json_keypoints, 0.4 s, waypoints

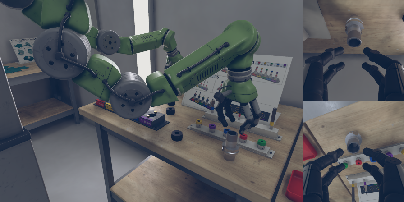R 405 -424 120, 14 -4 -99, 26 97 0, 40, tips 18 -28 146, 18 28 147, -18 27 147, -18 -27 146. L 780 33 127, 53 0 -85, -1 100 0, 39, tips 19 27 147, 18 -27 146, -18 -27 146, -18 27 146. Base. Camera -162 -595 425, 68 63 -38, 66 -75 -4
{"right": {"points": [388.9, -419.7, 239.3, 397.5, -453.0, 120.5, 412.7, -395.4, 120.4], "thumb": [18.5, -27.8, 146.4], "index": [18.4, 27.7, 147.0], "middle": [-18.4, 27.4, 146.8], "ring": [-18.4, -27.2, 146.4]}, "left": {"points": [716.3, 33.1, 228.5, 779.8, 62.7, 126.8, 780.1, 4.0, 126.8], "thumb": [18.5, 27.5, 146.7], "index": [18.4, -27.3, 146.4], "middle": [-18.4, -27.1, 146.1], "ring": [-18.4, 27.1, 146.1]}, "base": [0.0, 0.0, 0.000]}

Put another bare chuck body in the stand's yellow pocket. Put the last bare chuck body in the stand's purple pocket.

{"right": {"points": [389.9, -420.4, 210.0, 399.6, -447.4, 91.2, 412.2, -402.3, 91.2], "thumb": [18.5, -19.9, 146.4], "index": [18.4, 18.7, 147.0], "middle": [-18.4, 18.4, 146.8], "ring": [-18.4, -19.2, 146.4]}, "left": {"points": [713.9, 31.4, 198.3, 776.7, 56.6, 96.5, 778.1, 10.3, 96.5], "thumb": [18.5, 18.5, 146.7], "index": [18.4, -19.3, 146.4], "middle": [-18.4, -20.1, 146.1], "ring": [-18.4, 20.2, 146.1]}}
